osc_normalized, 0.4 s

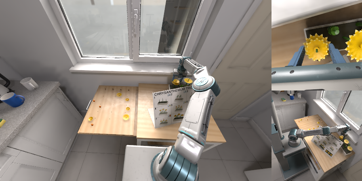R 755 -209 162, 15 -3 -99, -17 -99 0, 60. Base. Head 3 46. Camera 4 154 769, 70 3 -72, 5 -100 0

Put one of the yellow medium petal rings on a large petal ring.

[0.000, -0.001, -0.039, 0.000, 0.000, 0.000, -0.32, 0.000, 0.000, 0.000, 0.000, 0.000]
